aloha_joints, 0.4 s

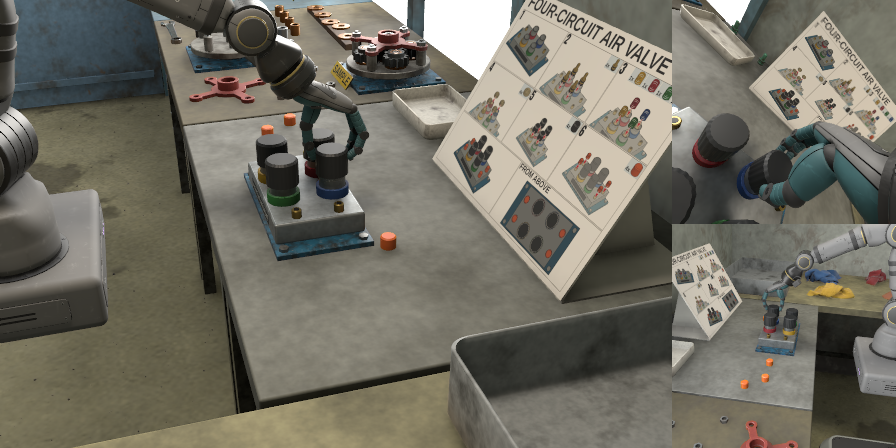R joints 22 6 17 112 -5 25 4, 515 -36 105, 0 0 -100, 99 -11 0, 39, tips 13 11 104, 21 63 105, 5 63 105. Torso joints 510. Base. Camera 253 -1029 562, 22 84 -49, 96 -27 -2
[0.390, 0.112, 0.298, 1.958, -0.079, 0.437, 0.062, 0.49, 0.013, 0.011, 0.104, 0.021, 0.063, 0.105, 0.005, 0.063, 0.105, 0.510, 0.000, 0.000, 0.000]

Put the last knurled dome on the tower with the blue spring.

[-0.053, 0.200, 0.039, 1.844, -0.729, 0.829, 1.377, 0.30, 0.015, 0.031, 0.101, 0.020, 0.053, 0.103, 0.005, 0.052, 0.103, 0.509, 0.000, 0.000, 0.000]
